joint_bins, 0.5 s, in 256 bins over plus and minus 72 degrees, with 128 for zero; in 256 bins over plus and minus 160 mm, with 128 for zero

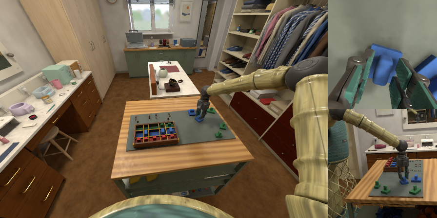R joints 113 25 35 81 125 53 85, 870 -232 66, 0 1 -100, 79 61 0, 34. Torso joints 719. Base. Camera 136 7 719, 77 7 -64, 9 -100 0

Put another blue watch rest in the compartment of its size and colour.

128 128 128 128 128 128 128 1 128 128 128 128
